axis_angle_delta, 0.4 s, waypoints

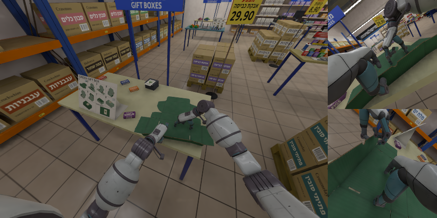R 681 -66 801, 2 -1 -100, 6 100 -1, 66, tips 22 0 153, 19 119 154, 9 54 91. L 573 67 841, 44 -13 -89, -85 27 -46, 24, tips 24 -27 133, 25 -89 135, 9 -54 93. Base. Head 8 45. Camera 160 12 1498, 70 10 -70, 14 -99 0

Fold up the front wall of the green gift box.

right position: -0.2 -0.3 -2.1; rotation: 0.15 0.94 0.30 0.6; gripper: 6.6; thumb: 0.0 -0.1 0.0; index: 0.2 -0.2 0.1; middle: 0.0 0.0 0.0
left position: 6.1 -1.7 -0.1; rotation: 0.09 -0.46 0.88 0.4; gripper: 2.3; index: 0.0 -0.1 0.0; middle: -0.1 0.0 0.0
base: 0.1 0.0 0.0
